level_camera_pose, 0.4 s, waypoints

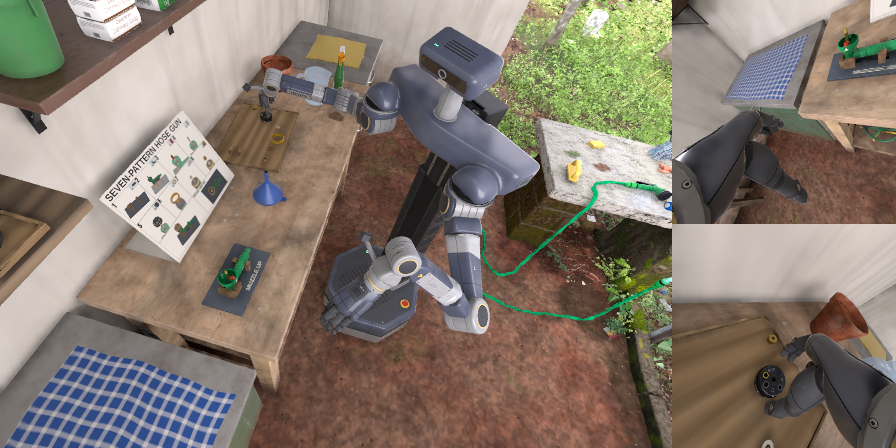R -221 922 1306, 0 100 0, -35 0 94, 74, tips 15 2 125, 24 91 125, 6 91 125, -10 40 66, -21 39 60. L 111 809 324, 0 100 0, 86 0 50, 96, tips 15 12 123, 21 -106 124, 4 -106 125, -13 -107 122, -28 -104 102. Base. Camera 982, 9 80 59, 99 -11 0
R445731577500600500465500594074t500500500i500500500m500500500r500500500l500500500 L528702331500600500586500550096t500500500i500500500m500500500r500500500l500500500 B500500500

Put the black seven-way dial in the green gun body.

R445737577500600500465500594074t500500499i500499500
